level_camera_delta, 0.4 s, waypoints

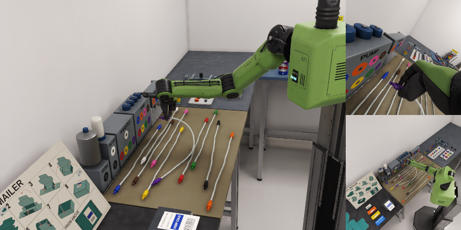R -71 750 1551, -4 100 9, 22 -7 97, 8, tips 14 35 124, 24 58 126, 6 56 125, -10 43 56. Base. Camera 1720, -3 43 90, 100 6 0

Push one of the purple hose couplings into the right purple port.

R504498501500500500492t504525490i498487495m499489494r500500500 B510500489
